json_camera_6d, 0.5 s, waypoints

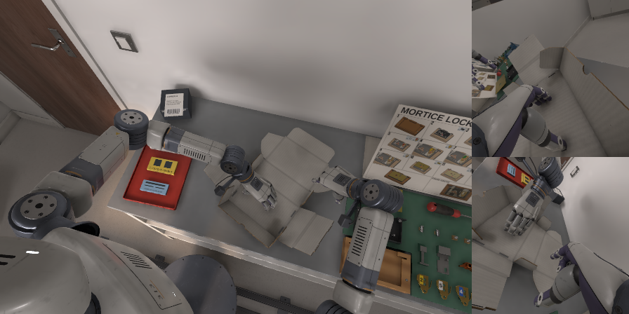R 292 107 842, 11 36 93, -68 -66 33, 58, tips 15 -3 125, 15 95 127, 6 44 74, -10 40 66, -22 39 59. L 77 158 955, 5 44 90, -82 -50 29, 87, tips 15 5 125, 21 -95 126, 4 -100 125, -12 -99 121, -28 -99 105. Base. Camera 946, -4 -44 -90
{"right": {"position": [0.292, 0.107, 0.842], "rotation": [-0.728, 0.664, -0.169, -0.677, -0.657, 0.333], "gripper": 0.058, "thumb": [0.015, -0.003, 0.125], "index": [0.015, 0.095, 0.127], "middle": [0.006, 0.044, 0.074], "ring": [-0.010, 0.040, 0.066], "little": [-0.022, 0.039, 0.059]}, "left": {"position": [0.077, 0.158, 0.955], "rotation": [-0.576, 0.746, -0.334, -0.816, -0.500, 0.291], "gripper": 0.087, "thumb": [0.015, 0.005, 0.125], "index": [0.021, -0.095, 0.126], "middle": [0.004, -0.100, 0.125], "ring": [-0.012, -0.099, 0.121], "little": [-0.028, -0.099, 0.105]}, "base": [0.000, 0.000, 0.000]}

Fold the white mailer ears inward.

{"right": {"position": [0.276, 0.102, 0.860], "rotation": [-0.698, 0.692, -0.185, -0.708, -0.628, 0.323], "gripper": 0.049, "thumb": [0.015, 0.004, 0.124], "index": [0.015, 0.091, 0.125], "middle": [0.006, 0.044, 0.074], "ring": [-0.010, 0.040, 0.066], "little": [-0.021, 0.039, 0.059]}, "left": {"position": [0.074, 0.163, 0.968], "rotation": [-0.578, 0.741, -0.342, -0.815, -0.506, 0.282], "gripper": 0.071, "thumb": [0.015, -0.004, 0.126], "index": [0.021, -0.094, 0.126], "middle": [0.004, -0.096, 0.126], "ring": [-0.012, -0.099, 0.121], "little": [-0.028, -0.099, 0.105]}, "base": [0.000, 0.000, 0.000]}
